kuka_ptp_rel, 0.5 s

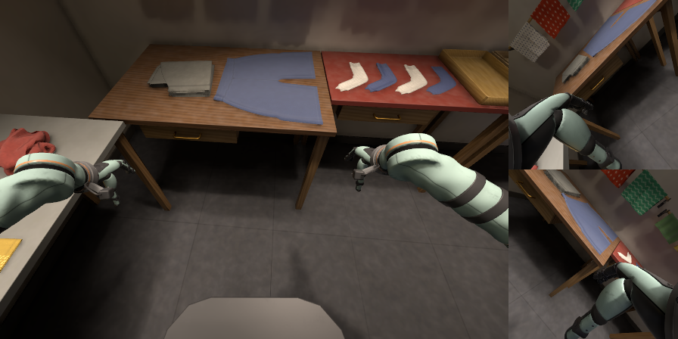R joints 31 61 -28 121 64 -91 78, 479 -271 883, 0 0 -100, 100 0 0, 81, tips 13 -10 103, 18 89 104, 3 90 105. L joints 12 73 -15 124 65 -75 67, 439 346 876, 0 0 -100, -100 0 0, 81, tips 13 10 103, 18 -89 104, 3 -90 105. Torso joints 238. Base. Head 0 46. Camera 136 0 1355, 60 0 -80, 0 -100 0

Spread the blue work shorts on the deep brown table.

R: PTP_REL {A1 -0.18, A2 0.19, A3 0.14, A4 0.30, A5 0.02, A6 0.01, A7 0.12}
L: PTP_REL {A1 -0.21, A2 0.16, A3 0.18, A4 0.32, A5 -0.04, A6 -0.04, A7 0.22}
SET_base({forward 126.5, left -2.8, turn_left -1.20})
